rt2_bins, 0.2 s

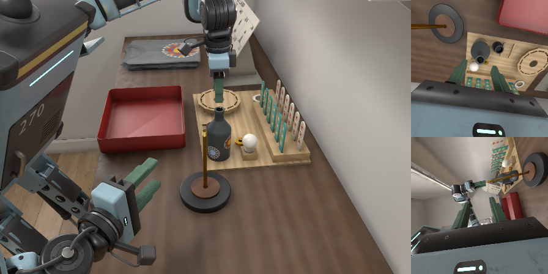R 440 -177 255, 28 96 -1, 0 -1 -100, 44. L 499 190 229, 3 -1 -100, -24 97 -1, 54. Base. Camera 633 -608 695, -16 78 -61, 98 20 -1

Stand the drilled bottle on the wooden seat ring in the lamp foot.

0 128 128 128 128 128 128 153 129 131 112 128 132 128 129 128 128 128
